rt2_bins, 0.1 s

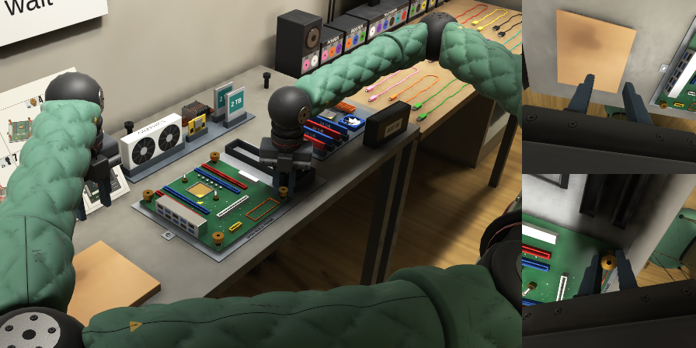R 627 -73 38, 1 0 -100, -86 -51 0, 21. L 758 337 175, 0 0 -100, -6 -100 1, 42. Camera 50 830 823, 47 -67 -57, -80 -60 3

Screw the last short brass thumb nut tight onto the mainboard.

0 128 128 128 128 128 128 255 128 128 128 128 128 128 157
